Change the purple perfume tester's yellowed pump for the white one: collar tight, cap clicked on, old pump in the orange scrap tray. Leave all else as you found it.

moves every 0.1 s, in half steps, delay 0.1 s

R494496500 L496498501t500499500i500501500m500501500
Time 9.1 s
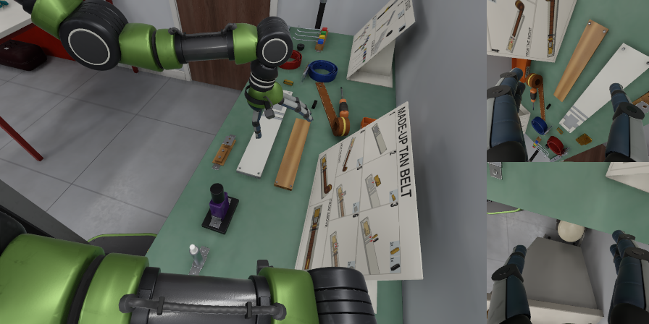C551 R503628260500600500600500501126t500425646i512574647m488574647e438542263 L525617378548588500412548499126t500575645i512426647m488426647e426554377

L496496499502506499500t500491500i500509500m500509500
L491494496502514501500t500488500i500512500m500512500
L485488490507528502500t500489500i500511500m500511500
L477482484509546504500t500489500i500511500m500511500
L469474478514566504500t500489500i500511500m500511500
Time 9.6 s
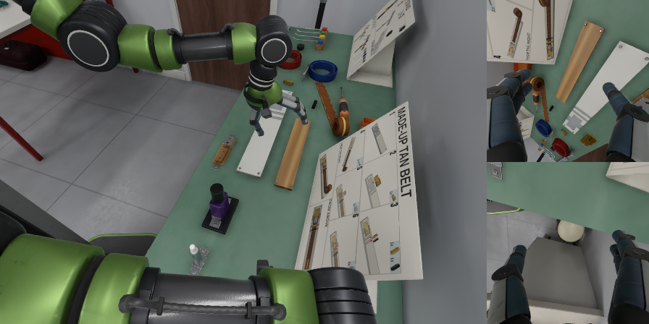C551 R502628260500600500600500501126t500425646i512574647m488574647e438542263 L523616377547588498412547509108t500563646i512438647m488438647e426555376

L462468471518582503500t500489500i500511500m500511500
L457462469520592505500t500489500i500511500m500511500
L454460465523598506500t500489500i500511500m500511500
L454458465523598508500t500489500i500511500m500511500
L452458464523600508500t500489500i500511500m500511500
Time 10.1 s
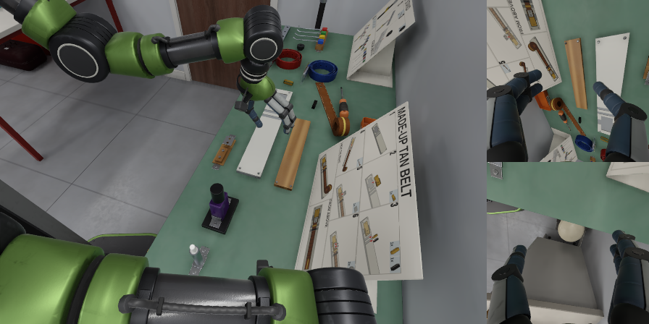C551 R502628260500600500600500501126t500425646i512574647m488574647e438542263 L515609370537591482437539567072t500545646i512456647m488456647e419560373

L452458464524600510500t500495500i500504500m500504500
L449458463524600510500t500484497i500512498m500512498
L449456463526600509500t500496499i500503499m500503499
L448456463526600511500t500486497i500512498m500512498
L450456465528598511500t500505501i500497501m500497501
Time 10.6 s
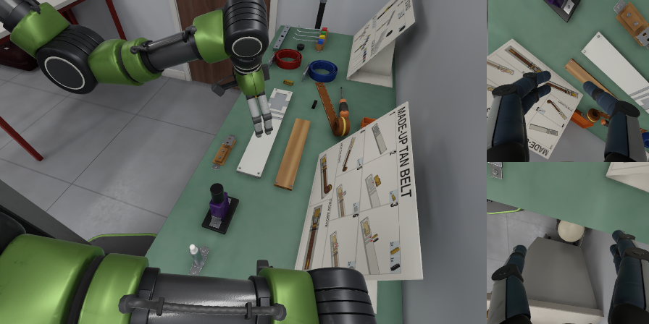C551 R502628260500600500600500501126t500425646i512574647m488574647e438542263 L506601363518596478488524596049t500532644i512467646m488467646e415563369

L450458465528598511500i500497501m500497501
L453460466528592511500
L458462471526584509500
L465470475521568508500
L474478483514550506500
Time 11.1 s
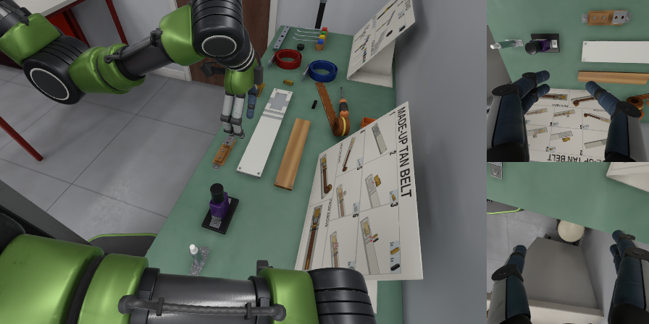C551 R502628260500600500600500501126t500425646i512574647m488574647e439542263 L497593356501600491548507587055t500536645i512465647m488465647e409566365

L485486490509532504500
L490492495
hold
hold
hold
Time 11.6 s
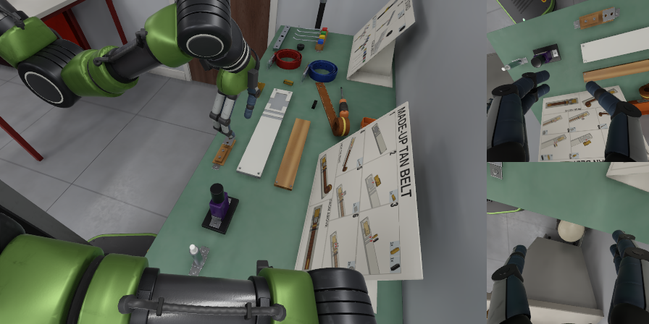C551 R502628260500600500600500501126t500425646i512574647m488574647e439542263 L495591354497600497564504577055t500537645i512464647m488464647e407567364

hold
hold
L497498503
L495498504
hold
L496498501
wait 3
B499504496
B498509490
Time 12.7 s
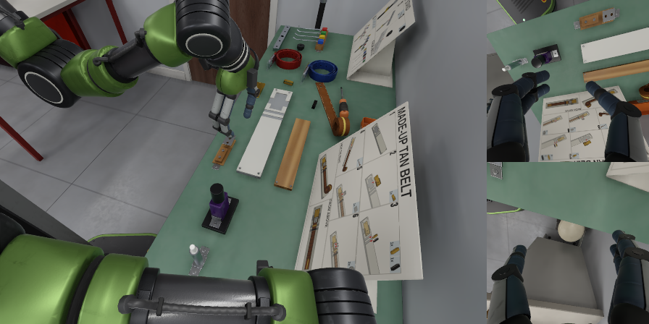C551 R502628260500600500600500501126t500425646i512574647m488574647e439542263 L494591354497600497563504577055t500537645i512464647m488464647e407567364

R495496504 B496516483
B495522477
B494529471
B493535465
B492540459
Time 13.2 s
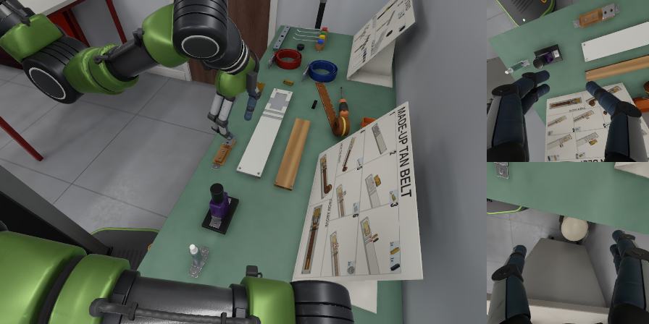C551 R496628259500600500600500494126t500425646i512574647m488574647e432542266 L494591352497600497569504573055t500537645i512464647m488464647e408567369

B491545453
B490550448
B489554443
B489558439
B489562435
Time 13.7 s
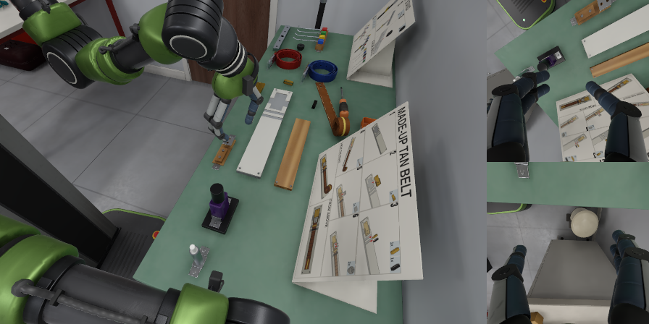C551 R478628257500600500597500476126t500425646i512574647m488574647e417541276 L493591350497600498581504559055t500537645i512464647m488464647e411567381

B489566432
B488568430
B487570428
B487571426
B488573425
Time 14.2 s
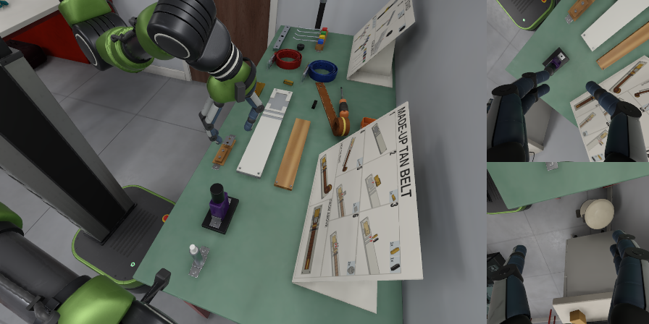C551 R453628261500600500588500452126t500425646i512574647m488574647e399541295 L492591347496600499593504537055t500537645i512464647m488464647e420567398

B488573425
B488572425
B488571426
B488569428
B488567430
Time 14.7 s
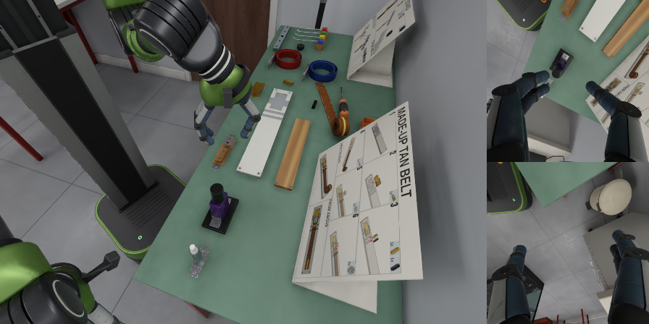C551 R426628274500600500569500428126t500425646i512574647m488574647e384541324 L489591343496600500600504506055t500537645i512464647m488464647e438567415

B488565433
B488562436
B489558440
B490554444
B491549448
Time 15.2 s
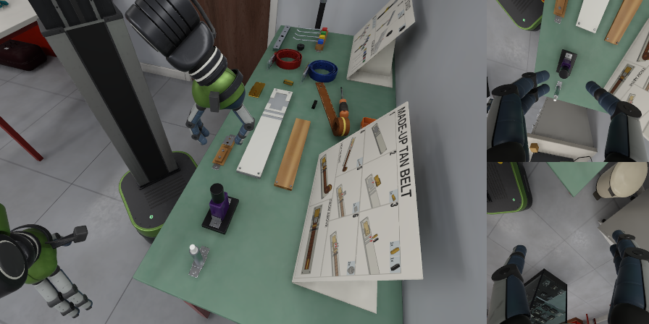C551 R409628288500600500551500414126t500425646i512574647m488574647e380541343 L486591342496600501599504484055t500537645i512464647m488464647e450567422

B491544454
B492539460
B493533465
B494527471
B495521478
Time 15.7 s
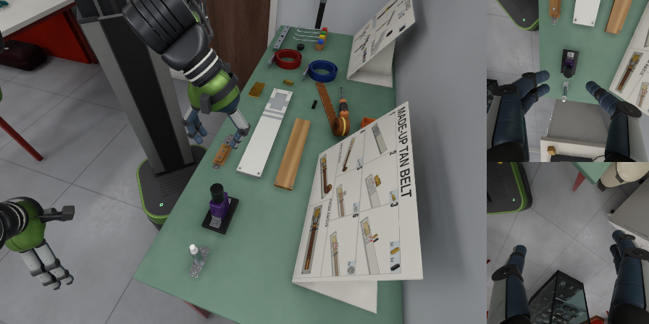C551 R399628301500600500535500406126t500425646i512574647m488574647e379541362 L484591341496600501594504467055t500537645i512464647m488464647e463567426

B497515485
B498508491
hold
hold
hold
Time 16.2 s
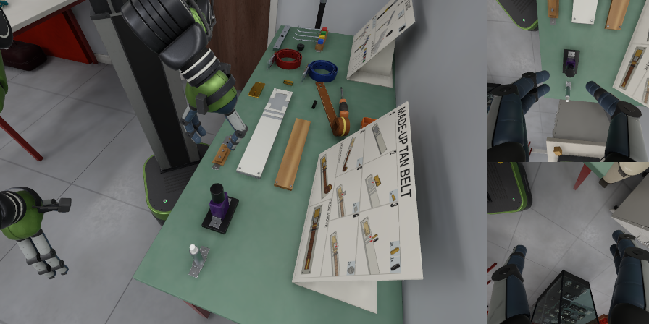C551 R397628304500600500531500405126t500425646i512574647m488574647e379541365 L483591341496600502593504463055t500537645i512464647m488464647e465567426

hold
hold
hold
hold
hold
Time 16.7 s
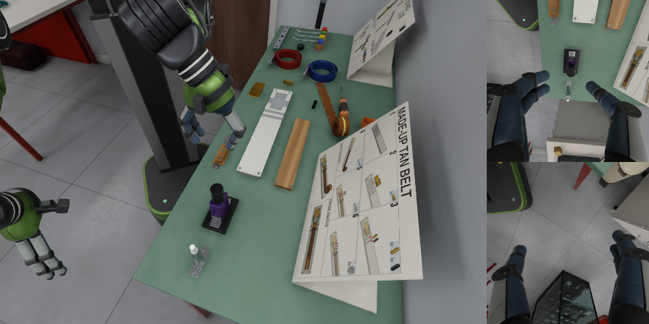C551 R396628304500600500532500405126t500425646i512574647m488574647e379542365 L483591341496600502593504464055t500537645i512464647m488464647e465567427

hold
hold
R499504504e502498493 L499506502e501504496
R500518506e502512493 L501520504e501520496
R500536506e502526493 L501540504e501536498
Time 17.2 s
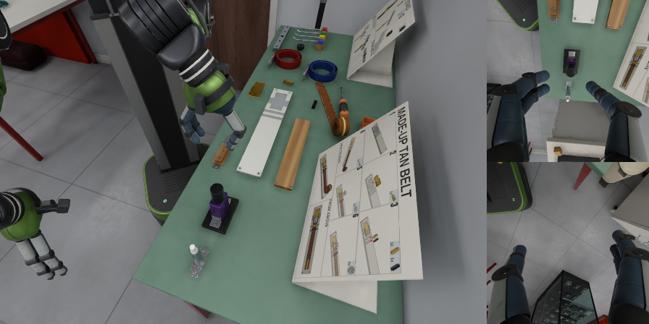C551 R396629304500600500532500405126t500425646i512574647m488574647e379542365 L483591340496600502593504464055t500537645i512464647m488464647e465568427

R499554504e504526484 L501556504e500548500
R499562504e505528482 L501562502e500554500
R499560504e504534484 L501562502e501554498
R499554504e502544491 L501556502e501554496
R500552506e501548496 L499554502e501554496
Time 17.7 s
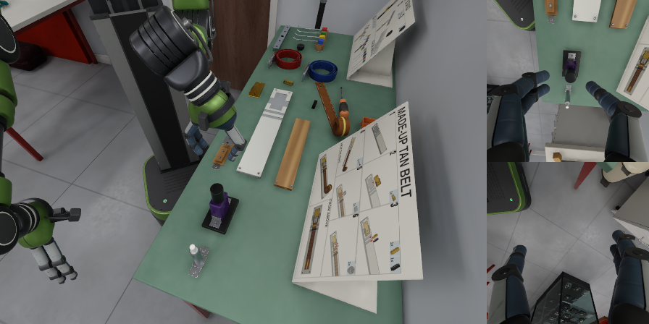C551 R396640304500600500532500405126t500425646i512574647m488574647e380550364 L483603341496600502593504463055t500537645i512464647m488464647e465578427

R500546506e501554498 L499550502e501552496
R500538506e498564507 L499540502e500550492
Re498548507
hold
hold
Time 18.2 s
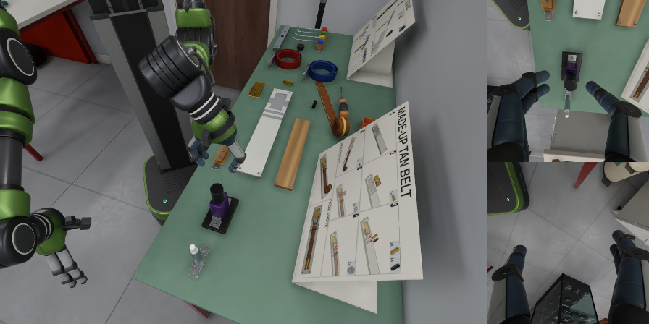C551 R396648304500600500532500405126t500425646i512574647m488574647e379561365 L483611341496600502593504464055t500537645i512464647m488464647e465587427

L501500504
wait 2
L501500502t500499500i500501500m500501500
L499500498t500495500i500505500m500505500
L498498492
L497498484t500495500i500505500m500505500
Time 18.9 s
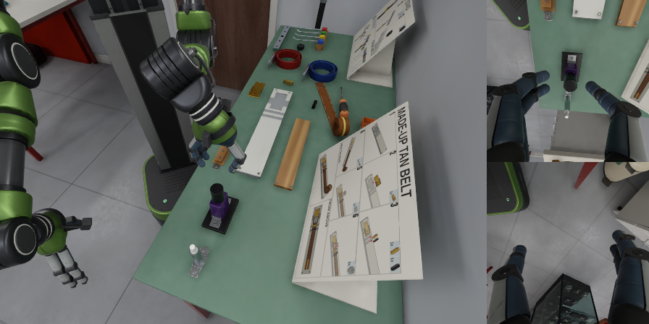C551 R396648304500600500532500405126t500425646i512574647m488574647e379562365 L483611340496600502593504464051t500534645i512466647m488466647e465587426

L497498476
L495502470t500490498i500508499m500508499
L496506466t500497499i500503499m500503499
L496518472t500501500i500501500m500501500
L498532478t500504501i500498500m500498500
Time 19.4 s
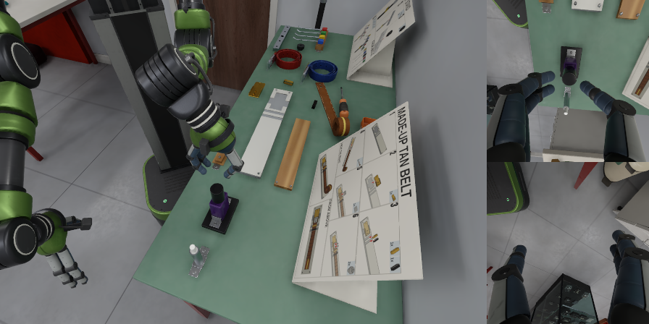C551 R396648304500600500532500405126t500425646i512574647m488574647e379562365 L482612335496600502593504464036t500526644i512474646m488474646e465584421

L499550488
L499562496
L498566501
L499564502
L501550504
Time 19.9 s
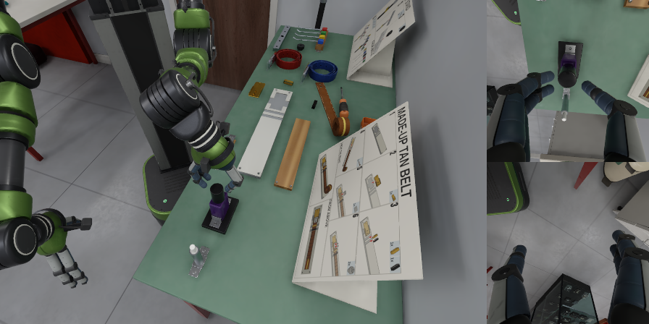C551 R396648304500600500532500405126t500425646i512574647m488574647e379562365 L482623332496600502593504464041t500530645i512472646m488472646e464585423

L501534502t500496500i500503500m500503500
L501520502t500488500i500511500m500511500
hold
Lt500498500i500501500m500501500
Lt500494498i500504499m500504499
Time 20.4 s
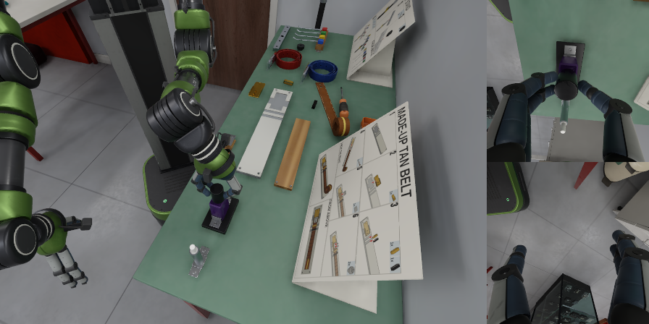C551 R396648304500600500532500405126t500425646i512574647m488574647e379562365 L482629332496600502593504463028t500523646i512478647m488478647e464586423

Lt500484493i500511496m500511496
Lt500476488i500518493m500519493
Lt500477489
Lt500477490i500518494m500519493
L499494504t500479491m500520493
L501490504
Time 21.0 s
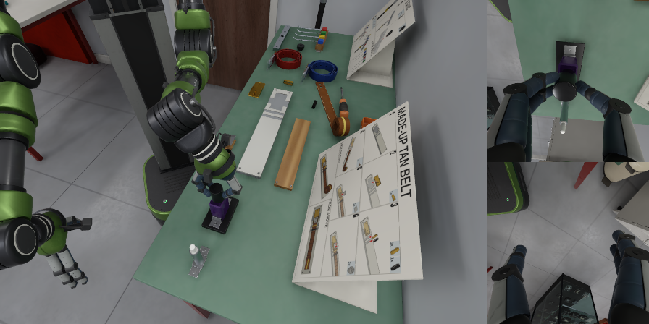C551 R396648304500600500532500405126t500425646i512574647m488574647e379562365 L482629332496600502593504464023t500519643i512479646m488479646e464586424

L501476502
L501460502500498500500
L501440502
L499426504500498500500
L502426514500498500500
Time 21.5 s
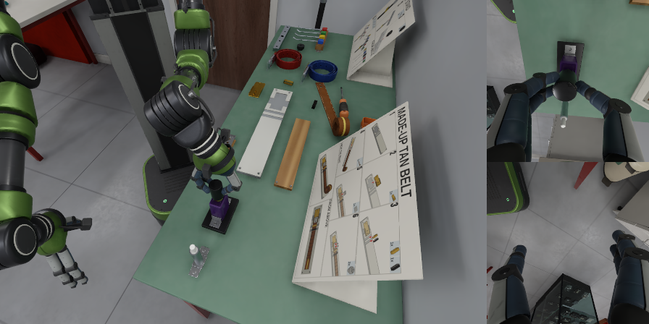C551 R396648304500600500532500405126t500425646i512574647m488574647e379562365 L482624332496600502593504464023t500519643i512479646m488478646e465585423

L507442529500496500500
L511474553
L516514577
L521544594500498500500
L522564604
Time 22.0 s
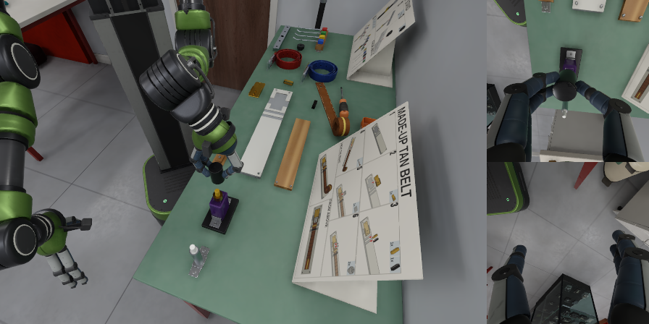C551 R396649304500600500532500405126t500425646i512574647m488574647e379562365 L483615339496600501594504466023t500519643i512479646m488478646e465587426

L521576600500496500500
L517586587
L512600563
L507612540502498499500
L504614520t500480492i500519493
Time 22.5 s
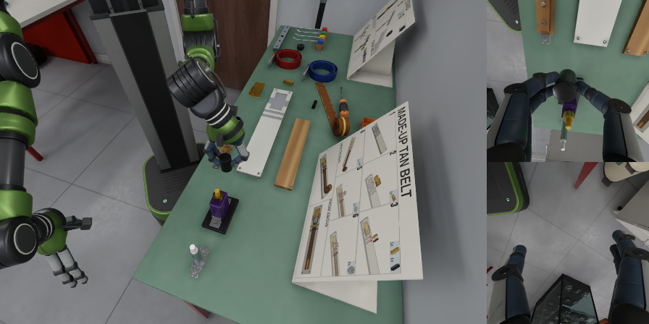C551 R396648304500600500532500405126t500425646i512574647m488574647e379562365 L487630357496600501595504468023t500519643i512479646m488478646e465595446

L503604510500498500500
L500582506
L499554504
L499528502
L501512502
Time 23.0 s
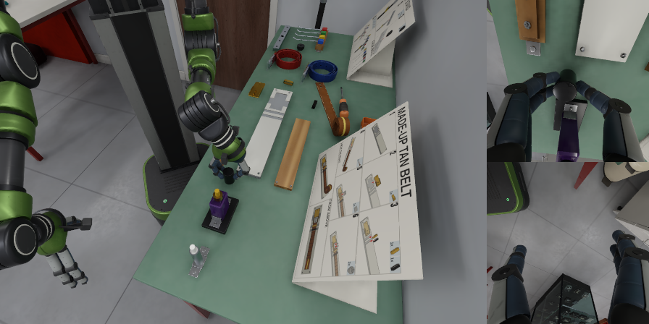C551 R396648304500600500532500405126t500425646i512574647m488574647e379562365 L487650359496600502595504469023t500520644i512480646m488479646e465597450

L501504502t500489497i500510497m500511497
L501502502t500499500i500501500m500501500
L501502502t500501500i500499500m500498500
Lt500502499i500497500m500497500
Lt500503499i500496500m500496500
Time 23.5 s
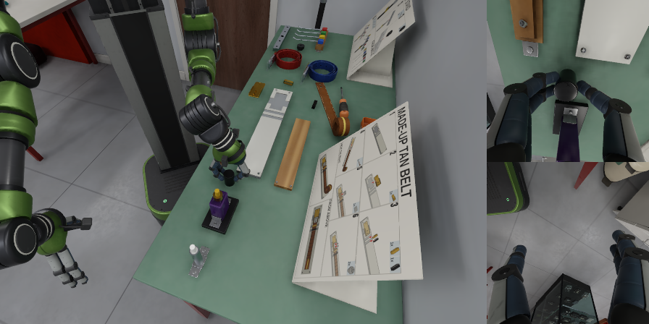C551 R396648304500600500532500405126t500425646i512574647m488574647e379562365 L487652359496600501595504469026t500522645i512479646m488478646e465597450

Lt500505500i500494500m500495500
Lt500506501
hold
L499496502t500502501i500500501m500500501
L499486502500506500500t500497500i500504500m500504500
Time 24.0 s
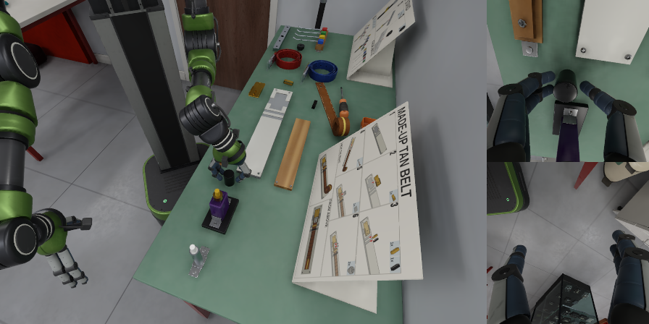C551 R396648304500600500532500405126t500425646i512574647m488574647e379562365 L487652359496600501595504469038t500528645i512472646m488472646e465597450

L499470502500512500500t500499501i500502500m500502500
L501442502500524500500t500495499i500504499m500505499
L500418500500536500500t500501501i500499500m500499500
L498402492500544500500i500499500m500499500
L494400481500548500500
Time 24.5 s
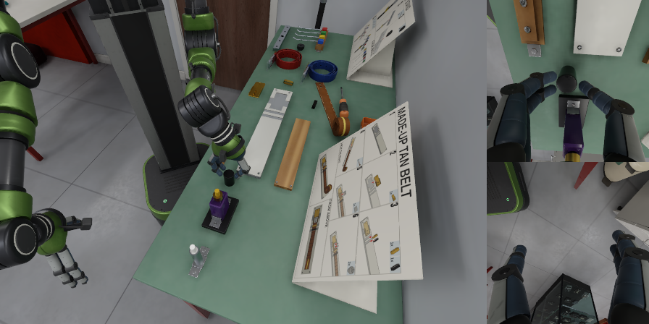C551 R396648304500600500532500405126t500425646i512574647m488574647e379562365 L487645359496600502591504458033t500525645i512475646m488476646e465597451

L491410457500550500500t500501500
L487424433500552500500
L481434414498552501500
L478442404498552501500
L478454404498552501500
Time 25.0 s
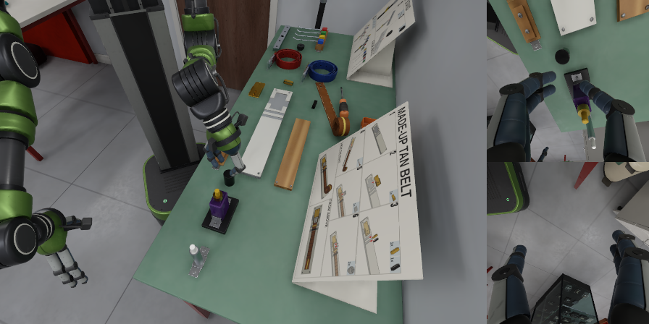C551 R396648304500600500532500405126t500425646i512574647m488574647e379562365 L485628349497600503571504430036t500527645i512474646m488474646e466595443

L481470414500550500500
L485506436498544501500
L490540457498534501500
L494558481498522501500
L498556492
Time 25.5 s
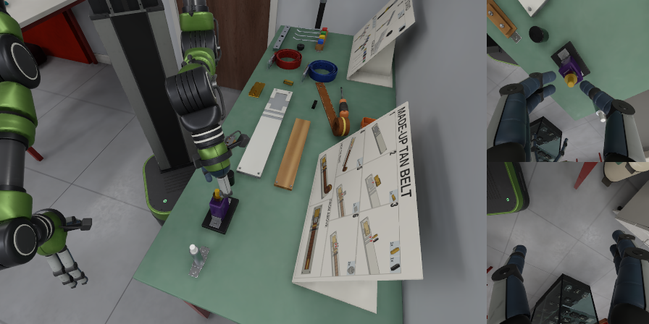C551 R396649304500600500532500405126t500425646i512574647m488574647e379562365 L482625333498600504545504411036t500527645i512474646m488474646e467589431

L500538500
hold
hold
hold
hold
